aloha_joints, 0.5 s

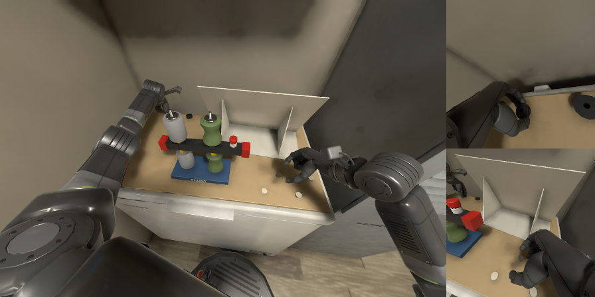R joints 42 31 -34 126 51 -84 55, 420 -40 959, -13 49 -87, 97 26 0, 32, tips 16 15 124, 15 79 125, 6 43 74, -10 40 66, -22 39 59. L joints 65 45 -31 41 30 -65 32, 618 611 878, 0 0 -100, -71 -71 0, 28, tips 15 -25 124, 24 -68 125, 6 -69 125, -10 -40 61, -21 -39 55. Torso joints 269. Base. Head 23 44. Camera 97 34 1358, 62 29 -73, 40 -92 -2
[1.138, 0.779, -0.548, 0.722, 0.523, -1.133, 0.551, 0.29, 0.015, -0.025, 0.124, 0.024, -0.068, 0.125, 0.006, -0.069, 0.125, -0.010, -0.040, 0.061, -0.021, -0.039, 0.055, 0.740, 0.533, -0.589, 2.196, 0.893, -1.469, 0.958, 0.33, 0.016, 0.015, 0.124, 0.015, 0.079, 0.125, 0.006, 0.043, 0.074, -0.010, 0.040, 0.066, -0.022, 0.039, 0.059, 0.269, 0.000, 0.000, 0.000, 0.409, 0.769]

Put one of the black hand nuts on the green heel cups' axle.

[1.113, 0.828, -0.527, 0.862, 0.550, -1.215, 0.550, 0.14, 0.016, -0.041, 0.119, 0.023, -0.059, 0.123, 0.006, -0.059, 0.122, -0.010, -0.041, 0.057, -0.021, -0.040, 0.053, 0.740, 0.533, -0.589, 2.197, 0.893, -1.469, 0.959, 0.33, 0.016, 0.015, 0.125, 0.015, 0.079, 0.125, 0.006, 0.043, 0.074, -0.010, 0.040, 0.066, -0.022, 0.039, 0.060, 0.269, 0.000, 0.000, 0.000, 0.409, 0.768]
